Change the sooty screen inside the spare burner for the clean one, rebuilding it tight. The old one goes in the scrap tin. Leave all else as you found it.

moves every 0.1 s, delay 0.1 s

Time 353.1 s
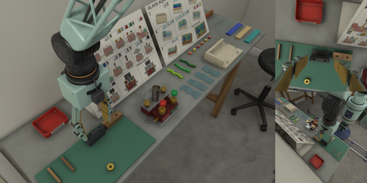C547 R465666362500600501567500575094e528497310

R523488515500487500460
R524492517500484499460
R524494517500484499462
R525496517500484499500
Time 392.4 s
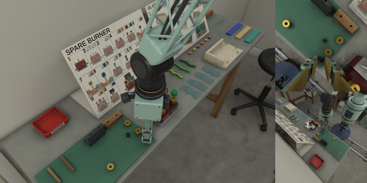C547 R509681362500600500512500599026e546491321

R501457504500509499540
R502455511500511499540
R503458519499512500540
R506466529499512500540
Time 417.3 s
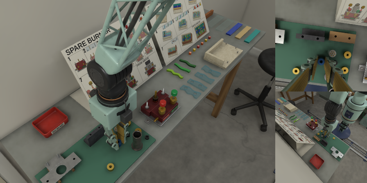C547 R483682355500600500567500574030e531497314

hold
hold
R501488501
R503475504
R510464512
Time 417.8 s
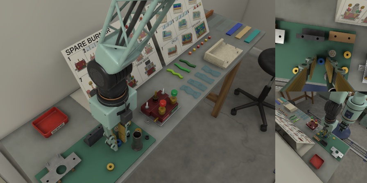C547 R483681356500600500567500574034e532496314

R515463521
R521465528
R524469531
R527475535
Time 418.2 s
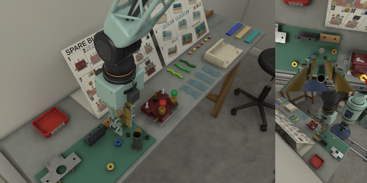C547 R489665363499600500567500574034e542488312

R529479537
R529484539
R529488539
R530493540
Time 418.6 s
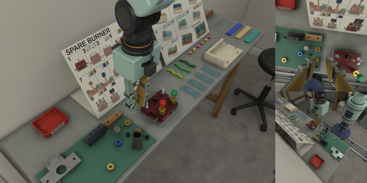C547 R501655379499600499567501574034e553484317

R531499540
R529510538
R525521534
R517532522
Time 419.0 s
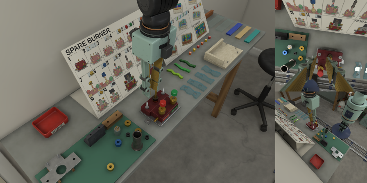C547 R514655396499600499567502574034e561487327

R508536510
R502531502
R500523500
R500513500
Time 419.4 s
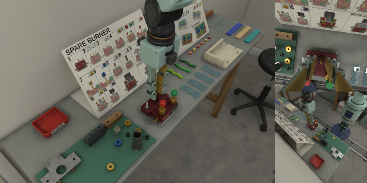C547 R519668402500600498567501574034e560495336

R499509500
R500505499
hold
hold
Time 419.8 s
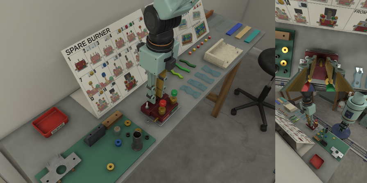C547 R519673402500600500567500574034e558498338

R500500500500500500466
hold
hold
hold
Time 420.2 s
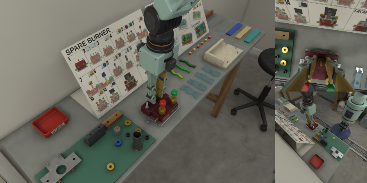C547 R519673402500600500567500574032e558497338

hold
hold
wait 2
R500494500
R500487500
